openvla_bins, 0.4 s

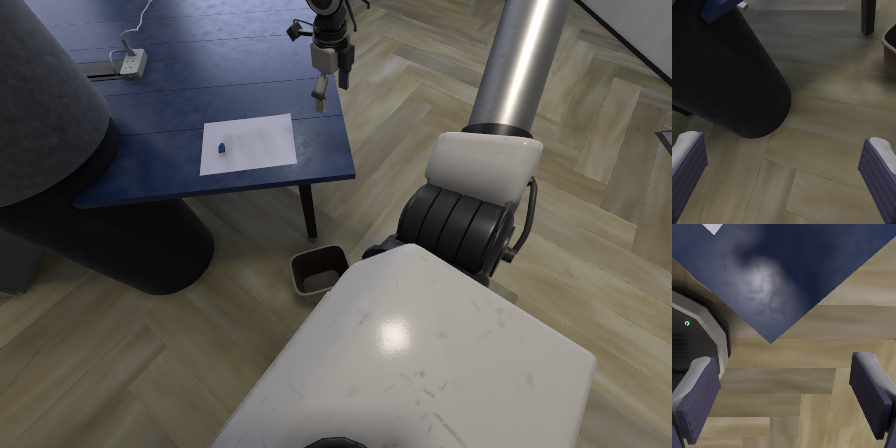R -8 -297 651, 2 45 89, 55 -75 37, 85. L -562 251 348, 3 -37 93, 88 44 15, 96. Camera 1379, 0 -48 -88

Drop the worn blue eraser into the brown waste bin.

103 96 142 155 118 51 189 128 128 128 128 128 128 255
